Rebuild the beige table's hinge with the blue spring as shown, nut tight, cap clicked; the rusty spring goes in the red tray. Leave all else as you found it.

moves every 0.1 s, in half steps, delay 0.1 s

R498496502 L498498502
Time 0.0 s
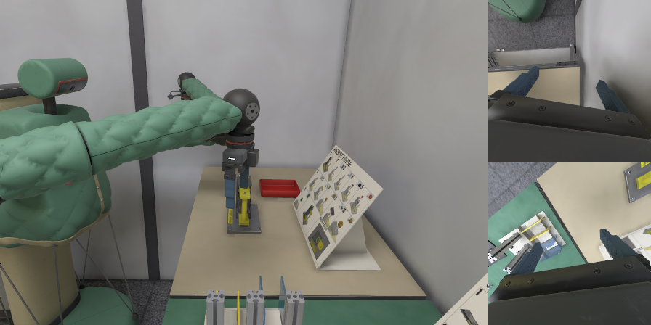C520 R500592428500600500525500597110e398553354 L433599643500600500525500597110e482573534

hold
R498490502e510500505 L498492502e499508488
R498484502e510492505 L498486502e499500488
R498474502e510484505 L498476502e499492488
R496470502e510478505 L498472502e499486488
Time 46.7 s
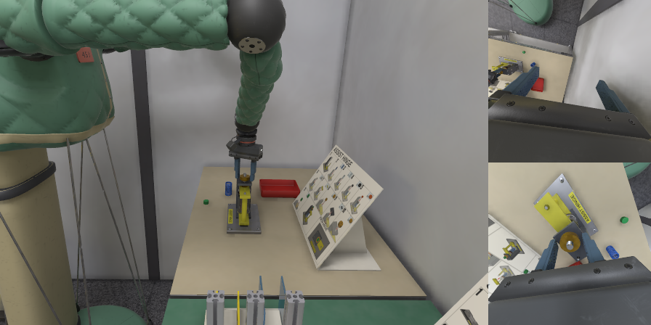C520 R505616516500600500408500538047e502491411 L421499639500600500498500600110e499473547

R496496499500506500500
R496496499500528500500
R497496497500554500500e500510500
R498498498500584500500
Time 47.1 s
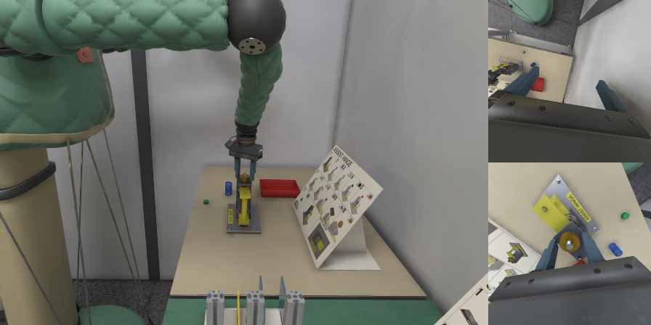C520 R505616516500600500416500555047e502491410 L421499639500600500498500600110e499473548

R498496498500604500500
R498496498500614500500
R497498497500614500500e500520498
R496500499500616500500
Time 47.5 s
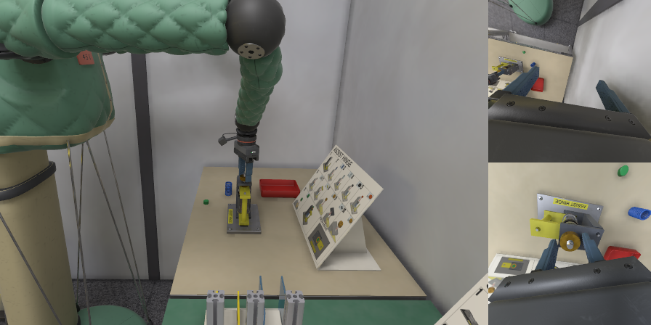C520 R505616516500600500477500597047e502494409 L421499638500600500498500600110e499473547

R498498500500616498500
R496500499500614500500
R498496498500614500500
R498498498500616500500e499526496
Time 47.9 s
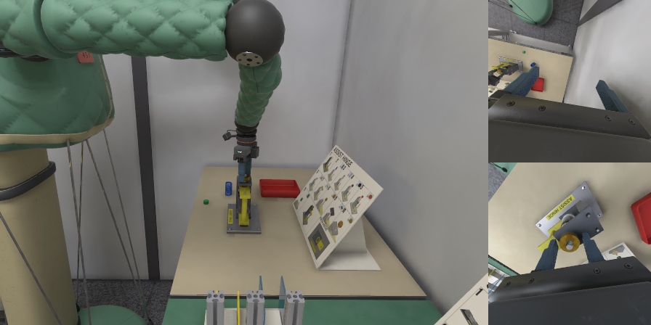C520 R505616516500600500555500583047e502498407 L421499639500600500498500600110e499473548

R497498497500616498500
R496496499500614498500
R497496497500614500500e497530493
R498498498500612500500
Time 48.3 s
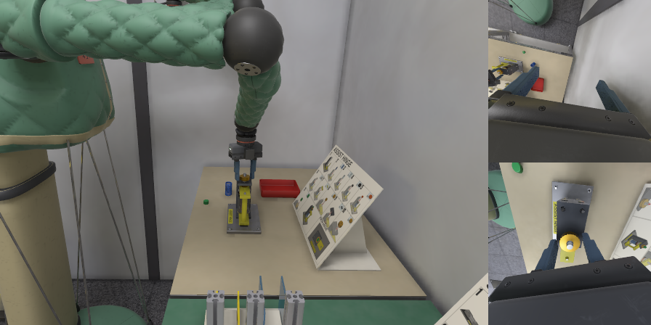C520 R505616516500600500599500516047e501502405 L421499638500600500498500600110e499473548

R498498500500614500500
R498498498500614500500e496530489
R498496498500614498500
R498496500500614498500
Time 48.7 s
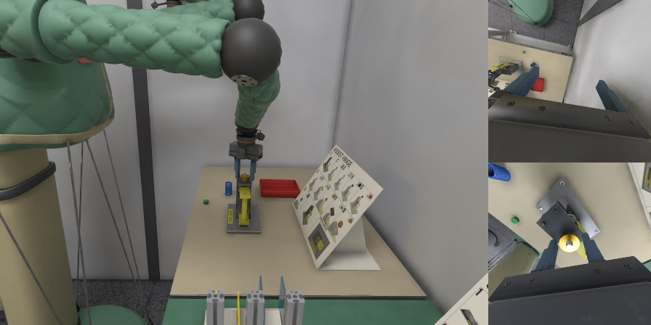C520 R505616516500600500580500440047e500506402 L421499639500600500498500600110e499473548

R496498499500614500500e496530491
R498498498500614500500
R497498497500614500500
R497498497500614500500e494534490
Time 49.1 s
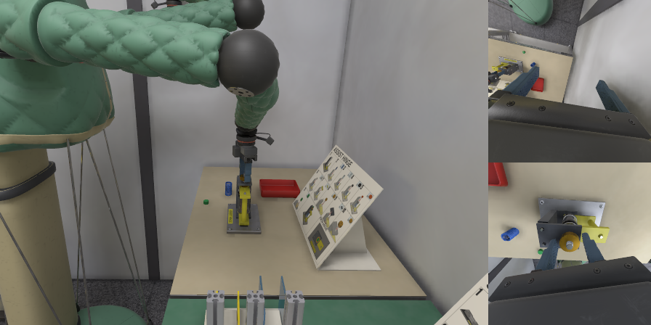C520 R505616516500600500512500401047e499512400 L421499639500600500498500600110e499473548

R498496498500614498500
R498498498500612498500
R498498500500610500500e493536494
R496498499500598500500
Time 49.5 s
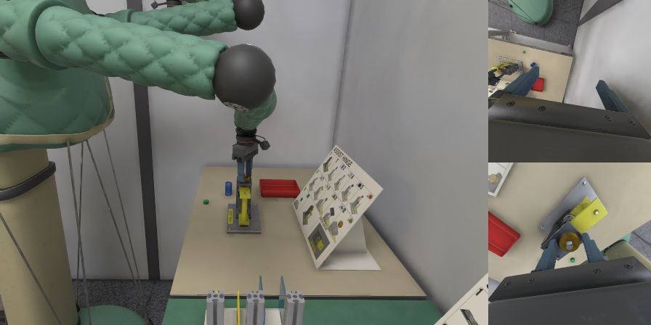C520 R505616516500600500436500423047e498518397 L421499638500600500498500600110e499473548

R498496500500574500500
R498498498500544500500
R498498498500516500500
hold
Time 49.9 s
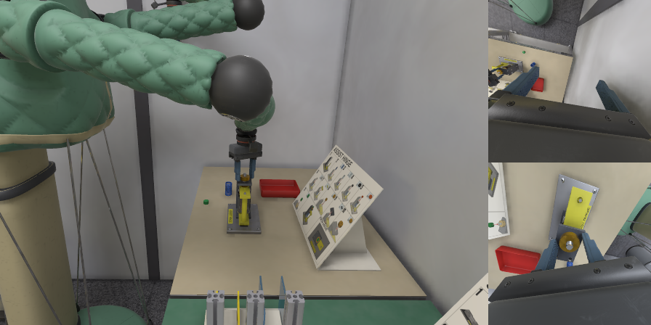C520 R505616516500600500413500450047e497521397 L421499639500600500498500600110e499473548

hold
R498498498500500500460
R498498498500500500460
R498496498500500500460
R496496499500500500460
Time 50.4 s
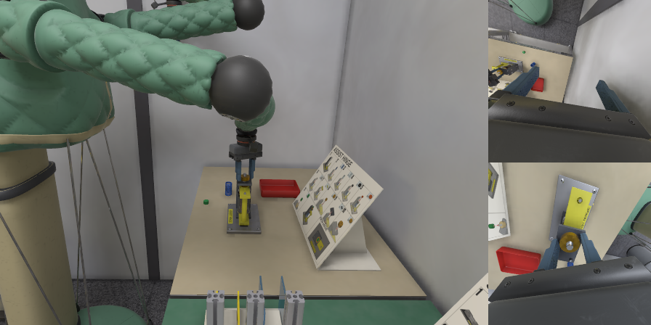C520 R505616516500600500413500450035e497521397 L421499639500600500498500600110e499473548

hold
hold
R496496499500496500500
R496496499500474500500e503492505
R496496499500446500500
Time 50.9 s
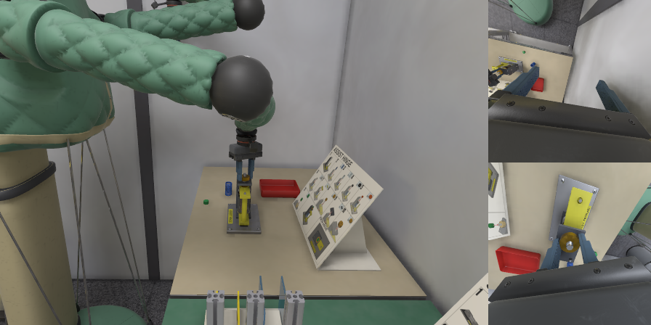C520 R505616516500600500417500444034e497520397 L421499638500600500498500600110e499473548

R496496499500418500500
R496496499500398500500e508476512
R496494499500392500500
R497494497500390500500e507472514
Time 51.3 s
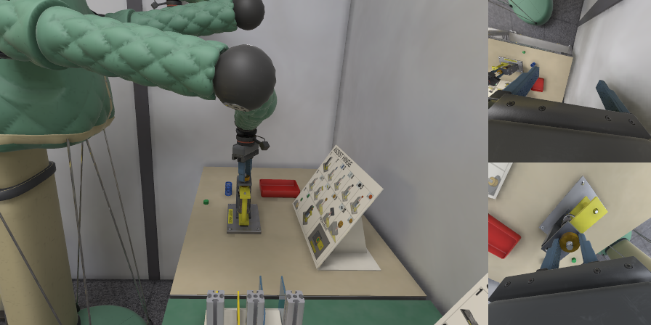C520 R505616516500600500468500405034e499515399 L421499638500600500498500600110e499473548

R497494497500388500500
R498494498500390500500
R498494498500390500500e505480513
R498494498500392500500
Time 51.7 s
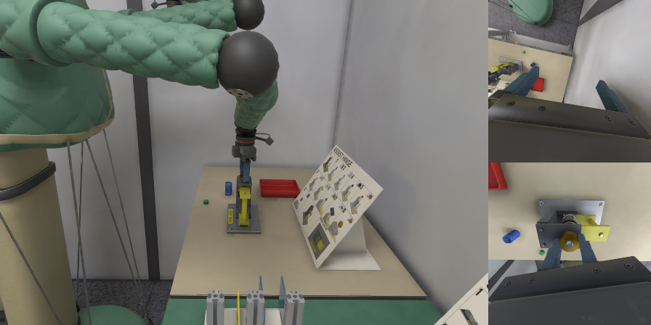C520 R505616516500600500545500411033e500509401 L421499638500600500498500600110e499473548

R498494498500392500500e505476513
R498494498500390500500
R498494500500390500500
R498494500500390500500e504484517
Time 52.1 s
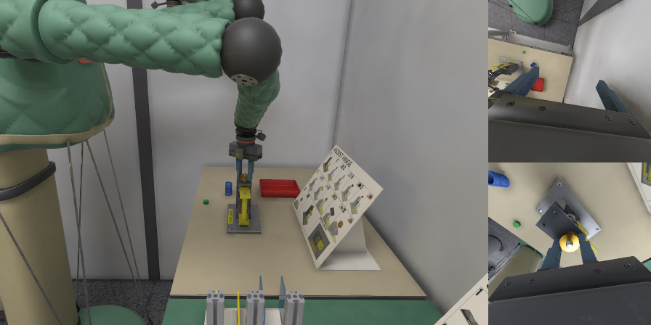C520 R505616516500600500595500468033e501504403 L421499639500600500498500600110e499473548

R498492500500388500500
R498492500500390500500
R498492500500392500500e503488515
R496492499500390500500e503486515
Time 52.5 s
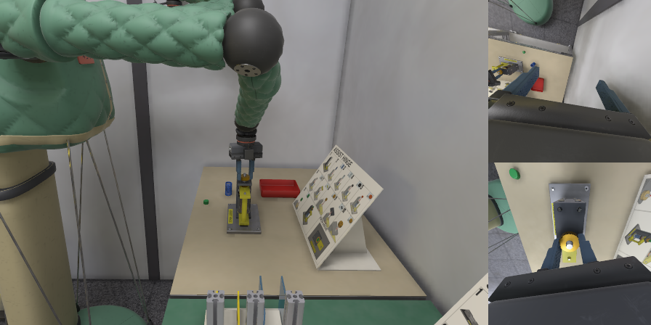C520 R505616516500600500590500544033e501500405 L421499638500600500498500600110e499473548

R496492499500388500500e503482513
R496492499500388500500
R496492499498390500500
R496492499500392500500
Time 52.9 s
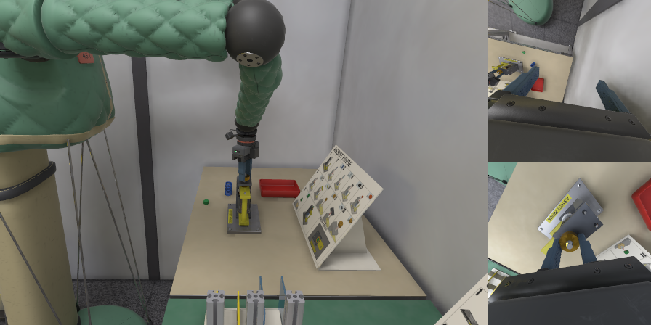C520 R505616516500600500531500595033e502496407 L421499639500600500498500600110e499473548

R497492497500408500500e502492511
R497492497500426500500
R497496497500458500500
R497498497500486500500
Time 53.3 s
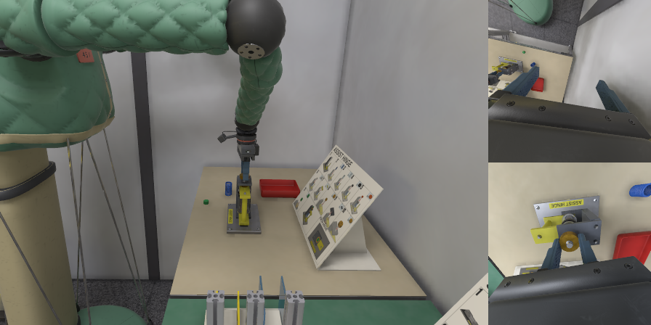C520 R505615516500600500480500598033e502493409 L421499639500600500498500600110e499473548

hold
hold
R497490497
R497482497500502500500
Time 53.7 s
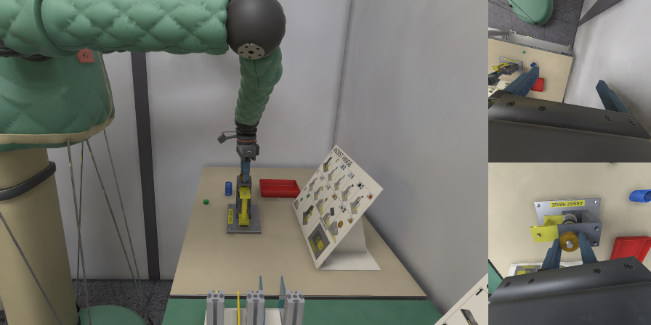C520 R505615516500600500479500598033e502493408 L422499638500600500498500600110e499473547

R497466497500506500500
R495456493500510500500
R494448470500514500500
R489454440498518500500
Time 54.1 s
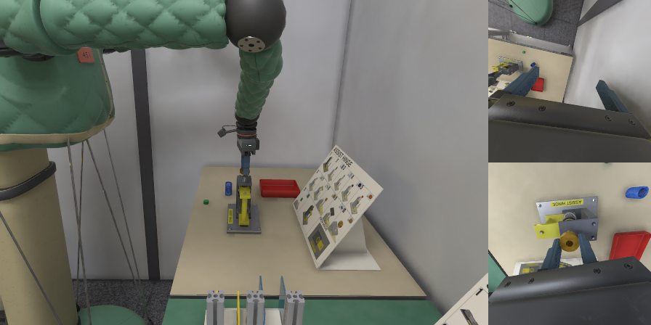C520 R505607514500600500485500599033e501489405 L421499639500600500498500600110e499473547

R487468409500522500500e478478422
R485486390500522500500e472488406
R485496382500522500500e467494401
R485498382500524502500e461498397
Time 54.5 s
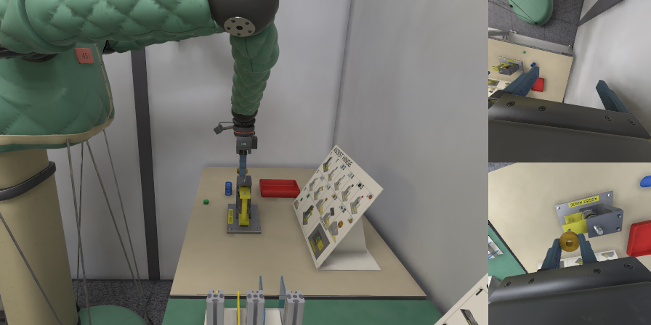C520 R502604494501600500501500600033e495484385 L421499638500600500498500600110e499473547

R485498384500524502500e456502400
R483498382500524500500e449502397
R481498383498524500500e446500400
R483502384498524500500e439514396
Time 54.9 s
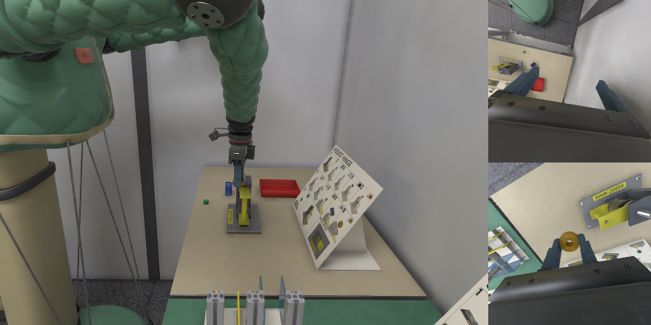C520 R499604470500600500518500598033e484482363 L421499638500600500498500600110e499473548

R484518386500524500500e430548390
R486538395500524500500e433562403
R488568415500524500500e456564441
R492592445498522500500e485564476
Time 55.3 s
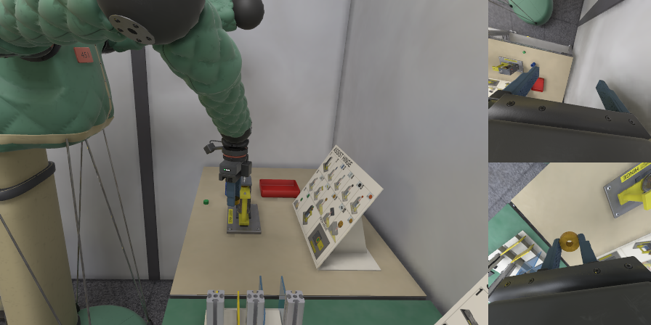C520 R497612448500600501534500594033e471492343 L421499638500600500498500600110e499473548

R496606472498524500500e505570505
R498610491500524500500e516574522
R496614499500524500500e519576527
R496614501500524498500e514586528
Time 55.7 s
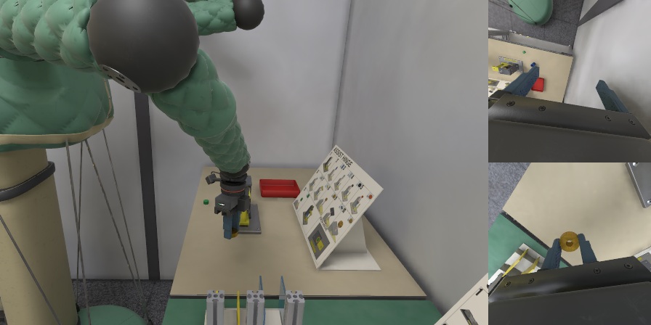C520 R496635444499600500550501587033e472506345 L422499638500600500498500600110e499473548

R498602502500520498500e499600516
R498584502500518498500e490592508
R496560499500512498500
R498534502500508498500
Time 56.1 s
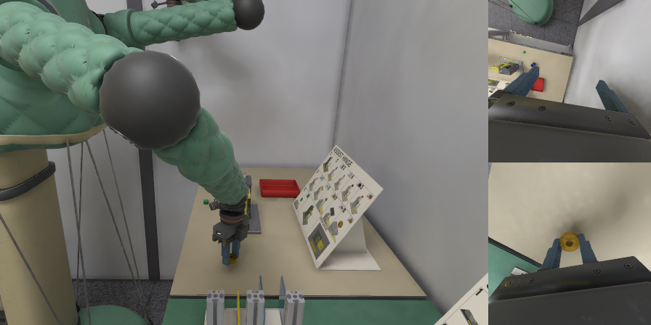C520 R496654444500600500560500580033e470523346 L421499638500600500498500600110e499473548

R500512502
hold
hold
hold
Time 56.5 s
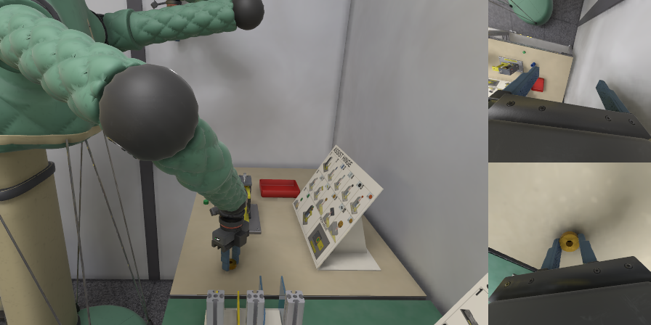C520 R496655444500600500562500579033e470524347 L421499638500600500498500600110e499473548

R498500502500500500540
R498498502500500500540
R498498502500500500540
R498498502500500500527
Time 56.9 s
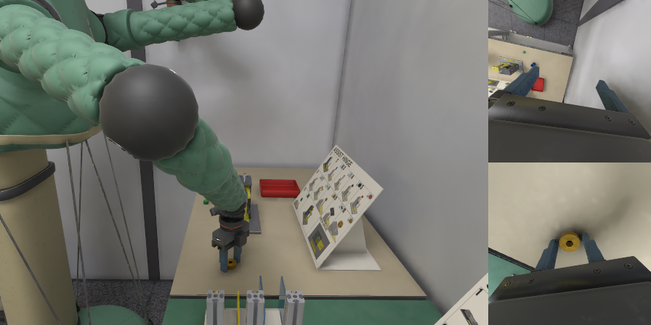C520 R496656444500600500562500579069e470524347 L421499638500600500498500600110e499473547

hold
hold
R498494502
R498478502500504500500
R498454502500508500500
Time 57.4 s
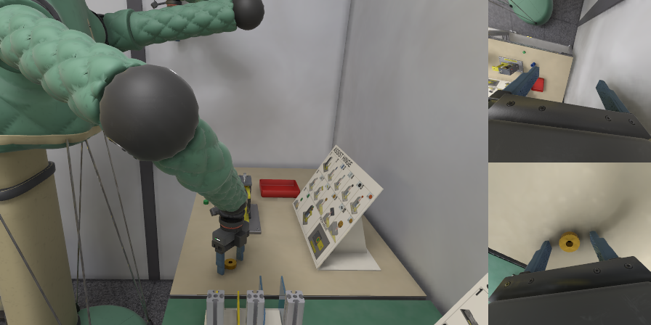C520 R496655444500600500562500579074e470523346 L421499638500600500498500600110e499473547

R498422502500516500500
R500396502500520500500e491452477
R498380502500524500500e490444479
R497380503500524500500e489442477
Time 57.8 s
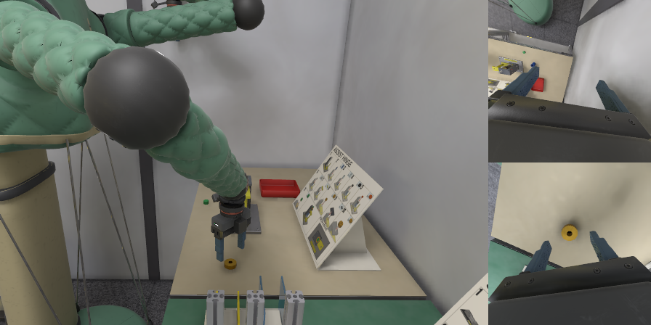C520 R496639444500600501570499571074e467514340 L421499638500600500498500600110e499473548

R498380510500524500500
R502384519498524500500
R503396544498524502500
R505414569500524502500e540472540
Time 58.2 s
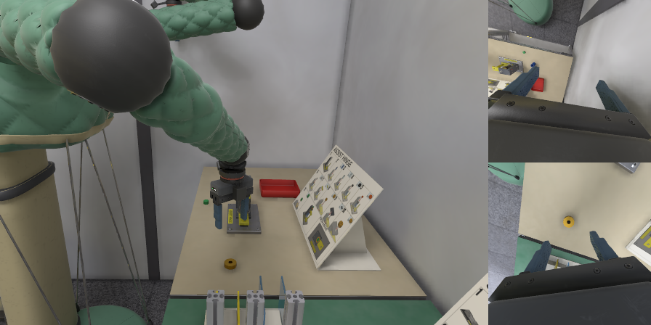C520 R496615446501600500582499558074e466504338 L421499638500600500498500600110e499473548

R509438596500524500500e563484569
R511466609500522500500e571500585
R511482619500524500500e576510601
R511494619500524500500
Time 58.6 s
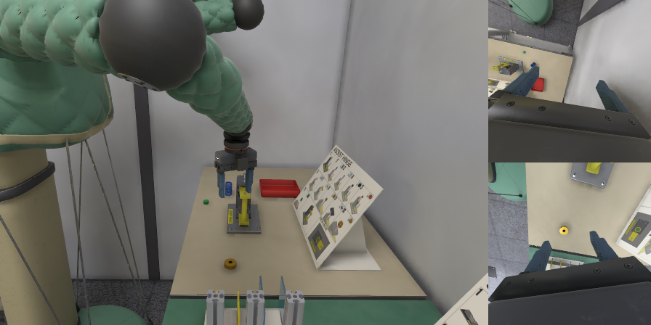C520 R499604466500600500590500543074e479503354 L422499638500600500498500600110e499473547

R509496617500524500500
R510498615500524500500
R510498615500524498500e554520608
R511496617500522498500
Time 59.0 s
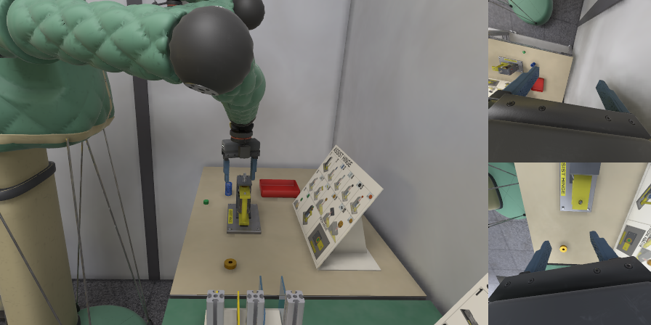C520 R501604490500600500596500526074e491507375 L422499638500600500498500600110e499473548

R511498619500524500500
R510500613500524500500
R508514596502522498500
R506530573502518498500
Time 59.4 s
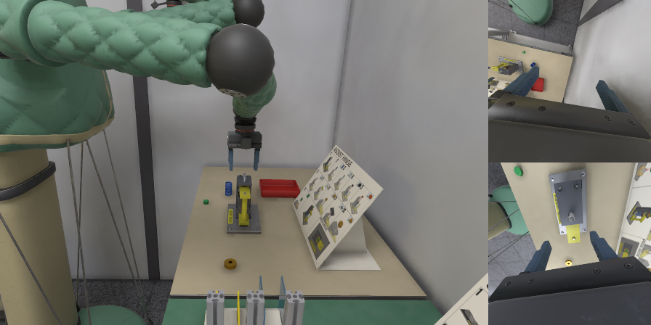C520 R504604514500600499600500510074e498511396 L421499639500600500498500600110e499473548

R502554537e506542546
R499568512500504498500e500544527
R499558496e497538514
R497538495
